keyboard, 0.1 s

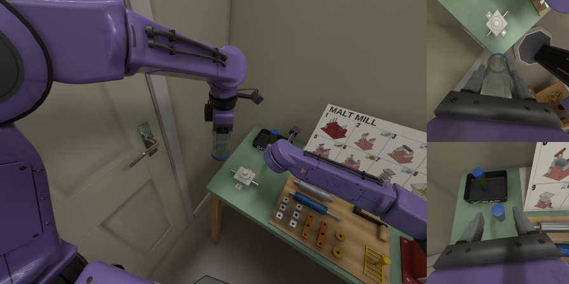R 252 512 430, 32 71 63, 89 0 -45, 64. L 23 364 366, 0 100 0, 0 0 -100, 55. Base. Camera 623, 0 72 70, 100 0 0

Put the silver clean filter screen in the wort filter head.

R> d3 f10 w6 L> x10
